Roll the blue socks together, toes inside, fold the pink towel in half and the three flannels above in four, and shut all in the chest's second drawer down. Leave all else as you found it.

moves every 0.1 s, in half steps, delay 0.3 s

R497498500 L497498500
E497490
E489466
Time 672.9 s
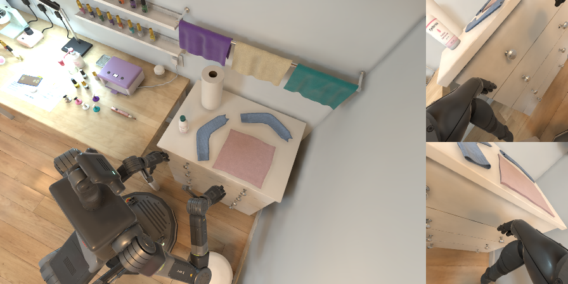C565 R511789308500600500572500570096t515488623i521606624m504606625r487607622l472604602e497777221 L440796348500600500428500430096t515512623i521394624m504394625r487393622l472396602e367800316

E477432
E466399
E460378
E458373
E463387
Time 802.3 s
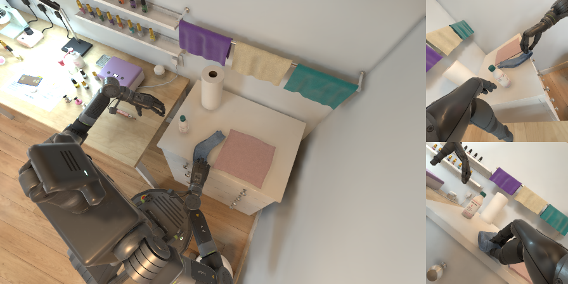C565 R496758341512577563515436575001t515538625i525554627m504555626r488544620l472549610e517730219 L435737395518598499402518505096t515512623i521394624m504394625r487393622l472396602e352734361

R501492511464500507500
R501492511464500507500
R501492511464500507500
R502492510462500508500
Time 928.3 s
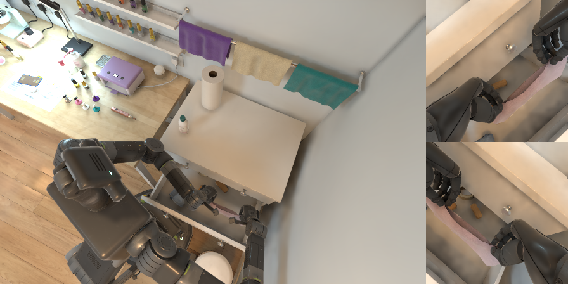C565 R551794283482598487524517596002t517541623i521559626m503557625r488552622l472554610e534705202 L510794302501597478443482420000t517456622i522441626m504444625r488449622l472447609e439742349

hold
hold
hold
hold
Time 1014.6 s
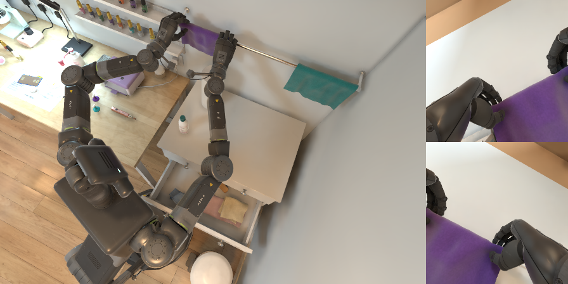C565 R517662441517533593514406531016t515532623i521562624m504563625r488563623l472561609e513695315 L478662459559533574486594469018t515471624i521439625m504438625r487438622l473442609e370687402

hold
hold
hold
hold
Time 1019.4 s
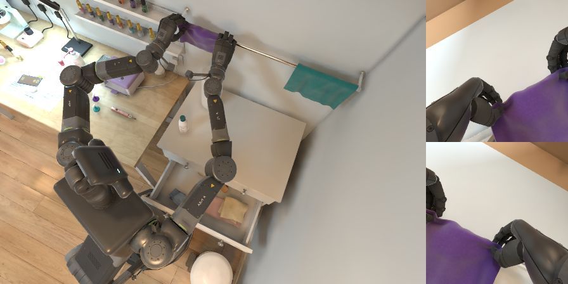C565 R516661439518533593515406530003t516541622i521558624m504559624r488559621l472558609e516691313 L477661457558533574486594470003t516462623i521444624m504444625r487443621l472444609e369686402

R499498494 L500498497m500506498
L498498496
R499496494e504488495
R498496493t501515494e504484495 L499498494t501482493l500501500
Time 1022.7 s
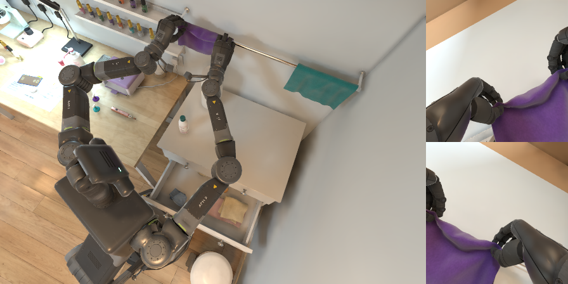C565 R515660436518533593515406531002t516541622i521558625m504557625r488552621l473555609e520686309 L476660454558533574486594470002t516461624i522443625m505445626r487444621l472448609e368686402

R492484481496500502500t502523489i499485494m500492497l500499500 L491484482496500502500t502474487i499517493
R488476467493500502500t502524489i499484494r500499500 L485476470493500502500t503473487m500509495r501502500l500501500e487476494
R486470457490500502500i498484494l500499500 L481472459491500505500i499517493e482476493
R481468444488498506500m501491496r500499499l500499500 L479468447487502507500e481474492
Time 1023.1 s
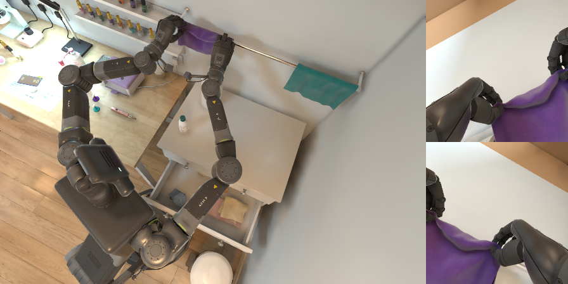C565 R514660436518534593515406531002t517541623i522558625m504557625r488551621l473555609e521685309 L476659453558534574486594468002t516461624i520444625m504445626r487445621l472448609e368686402

R482468436485498506500t502525488i498483493r500498499l500499500 L477470440484502507500m501509496r500501500e482474493
R489472427481500508500r500499500 L483472429481500508500
R500480420480500509500 L495480421480500509500r500501500
R515484417480500509500 L511484419481500511500
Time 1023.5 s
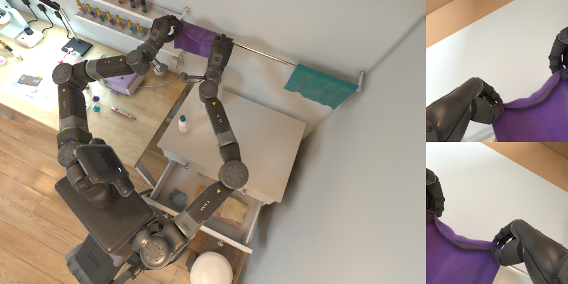C565 R511655427516540590518409537002t516541623i520558625m504557625r488550620l473554609e525678304 L472655446558541571482591462001t516461624i521444625m503446625r488447621l472449609e365682401

R525488418480500509500r500499500e529448426 L523486421481500511500r500501500
R532492426481500508500 L529490426482500509500i499517493
R534498430482500506500 L531496433484500510500e547462499
R539506436482498506500r500498499 L536506436485500509500r500501500e550466499
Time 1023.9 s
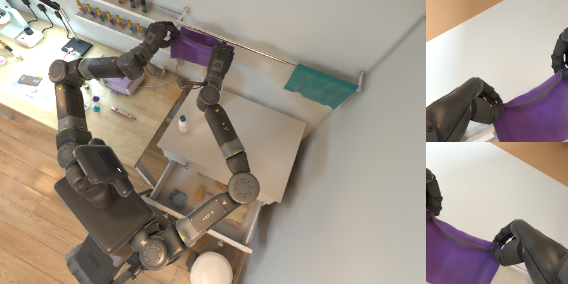C565 R512652412514552584523416549002t516541623i520558625m504556625r488549620l473553609e532668292 L471652431555553565478584451001t516461624i520444625m503446625r488448621l472449609e365676400

R542512439483498505500 L542512439485500509500e555468498
R549522439485500506500 L548522438485500509500e560476499
R552526439485500506500 L551524441485500509500r500501499e565476496
R553532440485500506500 L552532442488500508500
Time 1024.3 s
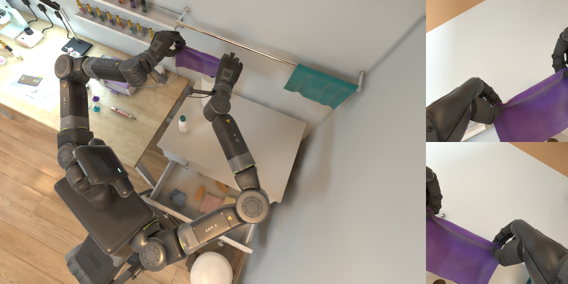C565 R519652399511562577526423558002t516541623i520558625m504556625r488548620l473553609e537661278 L478652418552563558473577442001t515461624i519444625m503446625r488449621l472449609e374669400

R552532442485498506500 L554534443488500508500
R551536443485498506500 L551538443485502509500
R550538445483500505500 L548538444485502509500t504472487
R543540447483500505500e510506449 L544538446487500507500e560492487
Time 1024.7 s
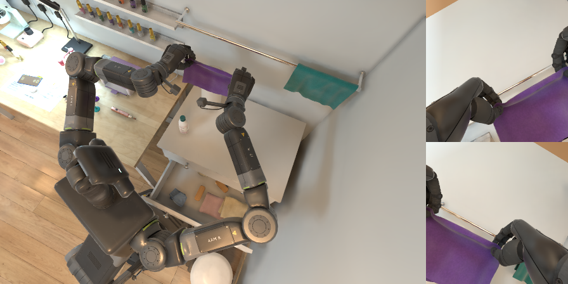C565 R529659388508570571528430566002t516540623i520558625m504556625r488548620l473553609e541661265 L488658407548570552469569435001t515461624i518444625m503446625r488450620l472449609e387664399

R540540447483500505500e507506449 L541540446487500507500
R537540448483500505500 L534540448485500509500
R532542448481500505500 L532540448483502512500i501518493
R530546450479498506500 L530544450481502511500
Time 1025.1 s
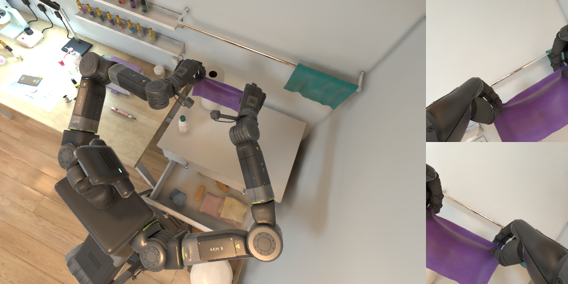C565 R539667377506577563531439573002t516540623i520558625m504556625r488548620l473553609e544663255 L498667396544578545465561429001t515461624i518444625m503446625r488450620l472449609e400663397

R530546450478498508500 L530546450481502511500m501509496l501501500
R530550450478498508500 L529552449480500512500
R527552450478500508500 L527552447481502513500
R526556449479500506500 L525556450483502512500e548514482
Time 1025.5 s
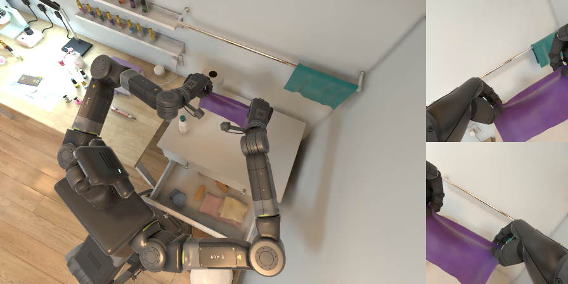C565 R545676367502585553532449580002t516540623i520558625m504556625r488547620l473553609e546666246 L504676385539585535460550423001t515462624i518445625m504447625r488450620l472449609e411663395

R522556451478500505500e501514473 L521556452481502511500e541516484
R518560453478498505500e500510477 L518560453481500511500
R514556457479498506500 L515558456481500511500
R511562458478498508500 L511560458483500512500
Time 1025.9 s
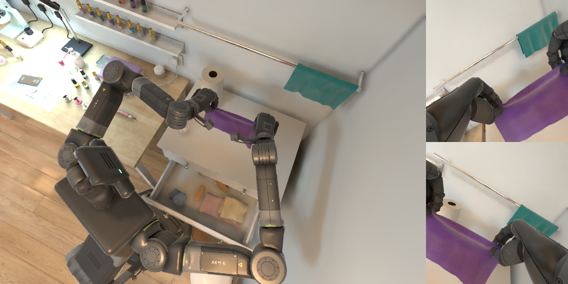C565 R551688356497591541534463586002t516540623i520557625m504556625r488547620l473553609e547670240 L510687375532592524456537418001t515462624i518445625m504447625r488450620l473450609e421666392

R506562461478500508500 L506562461480502512500
R503562464475498505500 L502564463479504514500
R499564466472496506500 L499564466476504514500t504470486
R498564468471494507500i500484494 L498564468475504515500
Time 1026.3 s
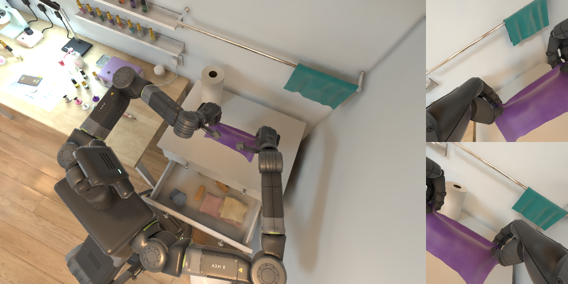C565 R555700347493596527534477591002t516540623i520557625m504556625r488547620l473553609e547673235 L513699366524596512454522414001t515462624i518445625m504447625r488450620l473450609e428670389

R495568468470496509500 L496566466473504517500
R494560472472496509500l500499500e503502513 L495560471476506517500e511534499
R493552477477496507500m501492497 L495554475479506514500
R493538484482496503500 L493540484484504510500
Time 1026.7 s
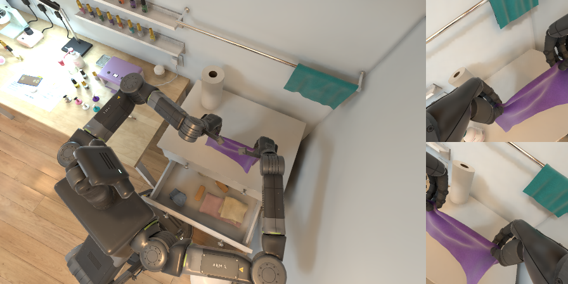C565 R555713340487599509533496594002t516540623i521557625m504556625r488547620l473553609e547675234 L513713358515599495450503413001t515462624i518445625m504448625r488450620l473450609e432678389

R492528488485498503500 L492528488489502507500
R493516492t502527487 L493514492
Rm500492496 L495506496496500502500
hold
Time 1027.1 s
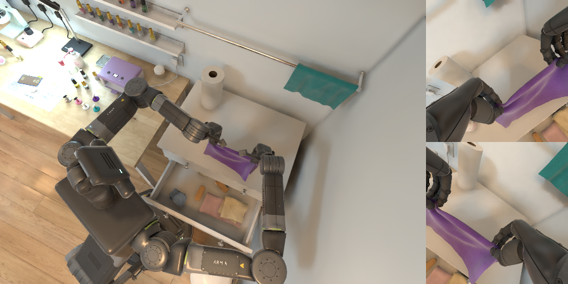C565 R554724335483598494530511595002t517539624i521557625m505555625r488547620l473552609e548676236 L512723353506598482448488416001t515462624i518445625m504448625r488450620l473450609e434685389

Ri499484494 L497498500500500500500
Rm500492497
hold
Rt502528487
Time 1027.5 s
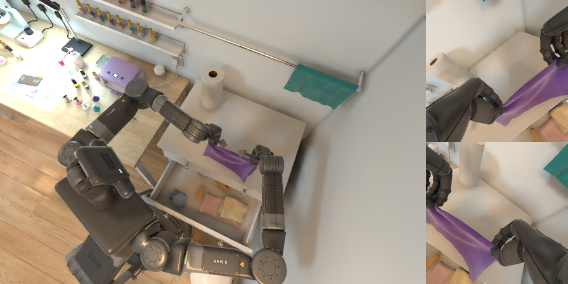C565 R553725334482598491530514594001t517539624i521557625m505555625r488547620l473552609e548677237 L512725352504598480448485416001t515462624i518445625m504448625r488450620l473450609e434687389

Rm500491496l500499500
R495498503 L496496502
Ri498484493 L495498503
R495498503
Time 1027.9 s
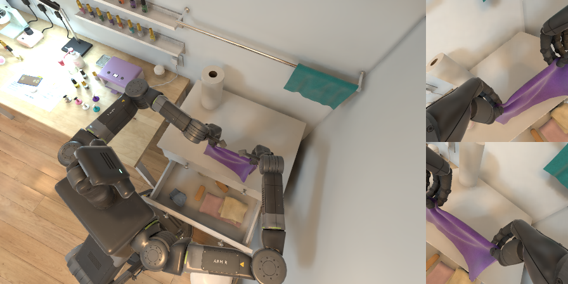C565 R554725334483598491530514594002t517539624i522556625m505555625r488547620l473552609e548677237 L512725353504598481448486416001t515462624i518445625m504448625r488450620l473450609e434687389

hold
R497496500
hold
hold
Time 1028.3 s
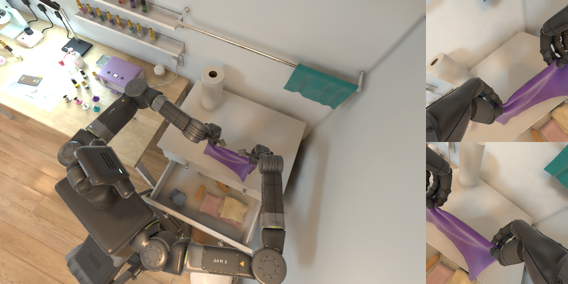C565 R553725335483598491530514594002t517539624i523556625m504555625r488547620l472551609e548677238 L512725353504598481448486416001t515462624i518445625m504448625r488450620l473450609e434687389

hold
hold
hold
hold
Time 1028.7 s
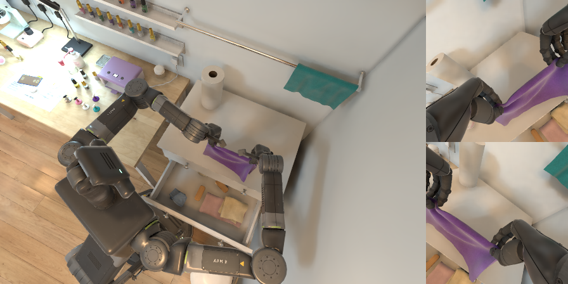C565 R553725335483598491530514594002t517539624i523556625m504555625r488547620l472551609e548677238 L512725353504598481448486416001t515462624i518445625m504448625r488450620l473450609e434687389

hold
hold
hold
hold
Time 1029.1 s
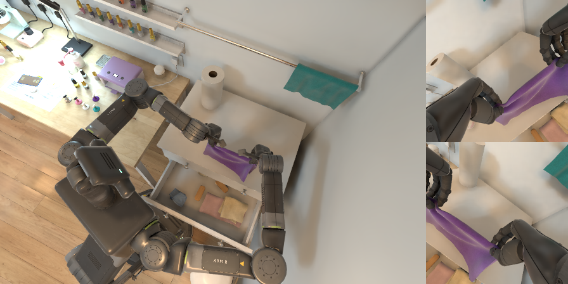C565 R553725335483598491530514594002t517539624i523556625m504555625r488547620l472551609e548677238 L512725353504598481448486416001t515462624i518445625m504448625r488450620l473450609e434687389

hold
hold
hold
hold
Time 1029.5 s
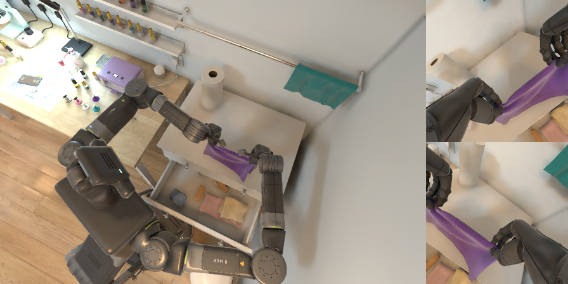C565 R553725335483598491530514594002t517539624i523556625m504555625r488547620l472551609e548677238 L512725353504598481448486416001t515462624i518445625m504448625r488450620l473450609e434687389

hold
R497498500
R497502503 L497502503
R501506506497500500500 L499506507497500500500
R502512510496502502500 L503514513496498502500
R504518514494502501500 L506520515495498503500
R506524518494502501500 L508528519495498503500
R508528522494502501500 L510530523496498502500
R508528525496502502500 L509530528
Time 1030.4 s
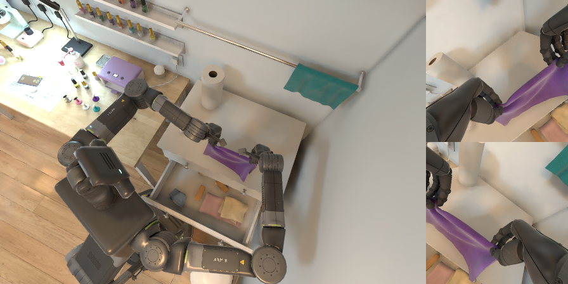C565 R554727336482598490530515594002t517539624i523556625m504555625r488547620l472551609e548677239 L512726354504598479448484416001t515462624i518445625m504448625r488450620l473450609e433688389

R507528526 L509530528
R508528525 L509528528
R510528526e500508528 L510528526
R510526526e501510534 L510528526
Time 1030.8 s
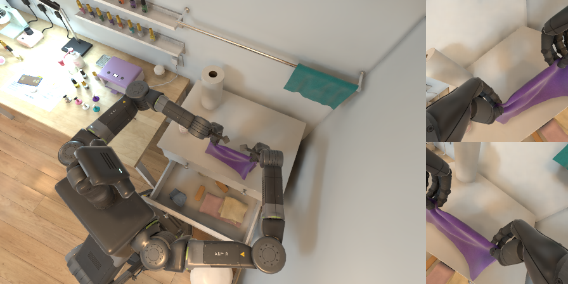C565 R556732340481597487531519593002t517539624i523556625m504555625r488547620l472551609e549678245 L514732358502597477450481416001t515462624i518445625m504448625r488450620l473450609e433692390

R510526529e499510533 L510528529
R510528529e499514533 L510526529
R510526529 L510526529
R510528526501500498500 L510528526e500508500
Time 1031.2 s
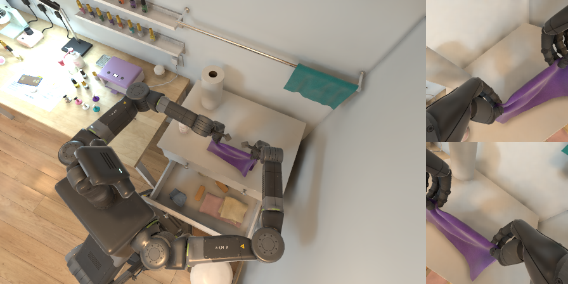C565 R558738345481597486531519593002t517539624i523556625m504555625r488547620l472551609e549680251 L517738364503597477450481416001t515462624i518445625m504448625r488450620l473450609e432695390

R510526526504500498500 L510526526504498498500
R510526526505500497500 L510526526505498497500
R510526526507502498500 L508526525505498497500
R510526526507502498500 L509528528505498497500
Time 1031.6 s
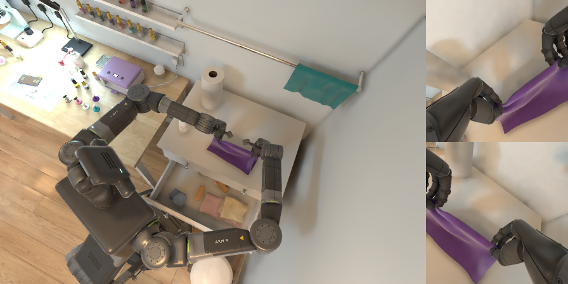C565 R560744350481597486531519593002t517539624i523556625m504555625r488547620l472551609e549683257 L519744369502597477450481416001t515462624i518445625m504448625r488450620l473450609e432698390

R510528526507502498500 L509528528505498497500
R510528526505500497500 L510528526505500497500
R510528526505500497500 L510526526507500495500
R508522522505502497500 L508524522
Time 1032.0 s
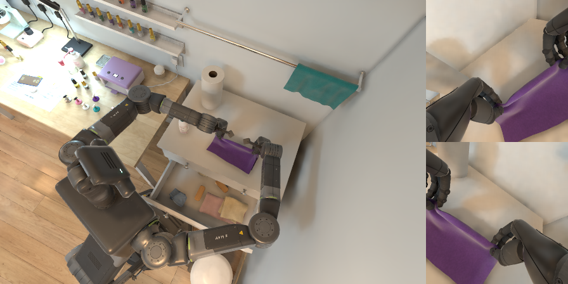C565 R563750356482598491532515593002t517539624i523556625m504555625r488547620l472551609e549687262 L522750375504598480450485414001t515462624i518445625m504448625r488450620l473450609e432700390

R505518519505502497500 L506520518504498495500
R504512514 L504512514
R502508510504500498500 L502508510
R501502506 L501504506503500500500
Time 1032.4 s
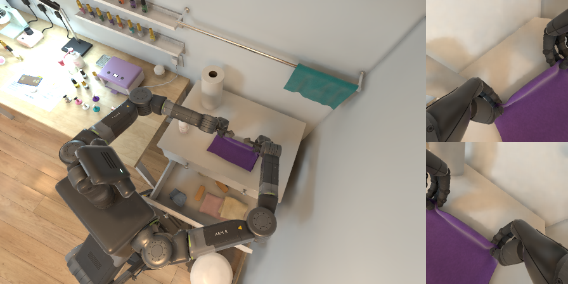C565 R565756361483598494533511594002t517539624i523556625m504555625r488547620l472551609e548691266 L524756380507598484450489414001t515462624i518445625m504448625r488450620l473450609e432703390

hold
R497498500 L497498500
hold
hold
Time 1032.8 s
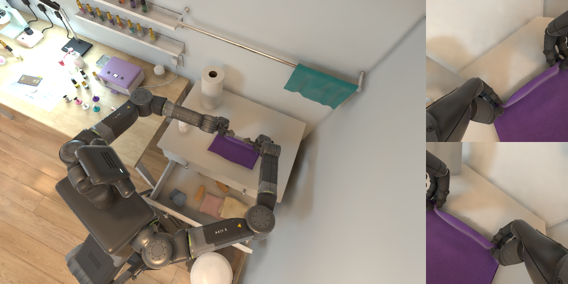C565 R566758363484599496533509594002t517539624i523556625m504555625r488547620l472551609e547693267 L525758382508599485451491413001t515462624i518445625m504448625r488450620l473450609e432704390

R497500503 L497500503
R499502507503500500500m500491496 L498502509501500498500t504471487r500499501
R501502511506500499500t500520491i497490495m500495497r500504501l499504500 L500502513503500497500t502479491i502511495m501503498r499496501l499496500
R504500514t499508497i497496498m500499499r500507502l500505500 L503500515505500497500t501490497i502505498m501500499r499495501l499494500
R504496514504500498500t498493500i498506500m500508500r500513501l500512500 L506498515505500497500t500505500i502494500m500491500r499489501l499488500
